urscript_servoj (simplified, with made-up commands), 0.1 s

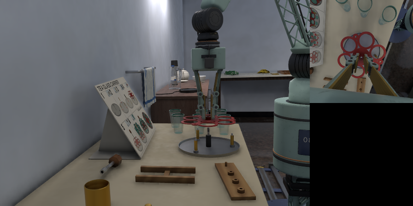R joints 49 25 124 1 30 -58, 426 -450 138, 1 0 -100, -15 99 -1, 20. Torso joints 45. Camera 1535 -396 358, -96 -22 -16, -22 97 -4
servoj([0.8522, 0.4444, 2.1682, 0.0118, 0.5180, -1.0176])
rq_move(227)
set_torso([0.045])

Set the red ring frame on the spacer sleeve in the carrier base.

servoj([0.8501, 0.4627, 2.1652, 0.0021, 0.5179, -1.0104])
rq_move(254)
